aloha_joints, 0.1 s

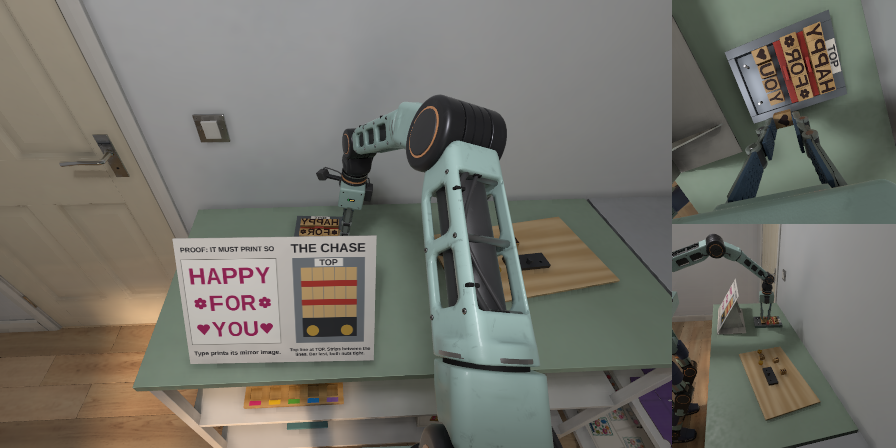R joints 6 61 21 69 -16 53 -69, 649 88 894, -1 10 -99, 99 -12 -2, 29. Torso joints 428. Base. Camera 1 133 1567, 71 -2 -71, -3 -100 0
[0.107, 1.060, 0.368, 1.203, -0.273, 0.925, -1.203, 0.21, 0.428, 0.000, 0.000, 0.000]

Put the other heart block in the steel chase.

[0.091, 1.084, 0.382, 1.209, -0.288, 0.904, -1.242, 0.17, 0.428, 0.000, 0.000, 0.000]
